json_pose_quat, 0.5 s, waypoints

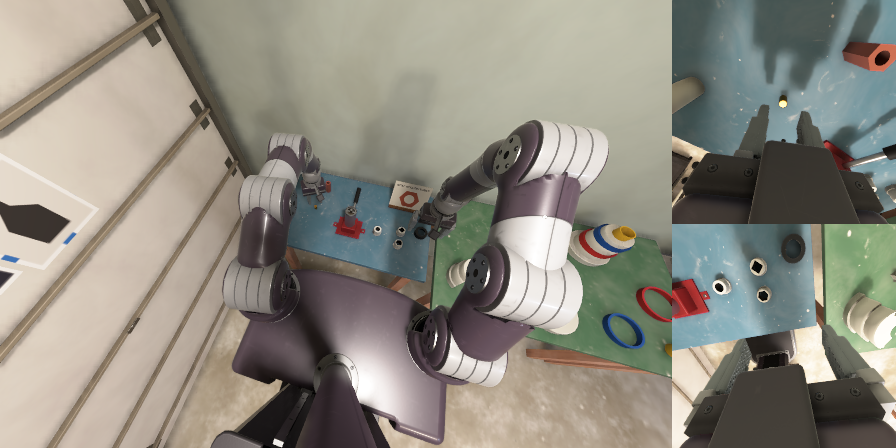R 413 -183 909, 0 0 -100, 0 -100 0, 94. L 524 265 750, -1 0 -100, 48 -88 -1, 39. Base. Head 16 62. Camera 6 19 1592, 45 13 -88, 27 -96 0
{"right": {"position": [0.413, -0.183, 0.909], "rotation": [0.002, 1.000, 0.000, 0.002], "gripper": 0.094}, "left": {"position": [0.524, 0.265, 0.750], "rotation": [0.001, -0.969, -0.245, 0.006], "gripper": 0.039}, "base": [0.000, 0.000, 0.000], "head": [0.278, 1.084]}

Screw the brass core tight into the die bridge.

{"left": {"position": [0.524, 0.266, 0.702], "rotation": [0.000, -0.968, -0.251, 0.002]}, "head": [0.276, 1.081]}
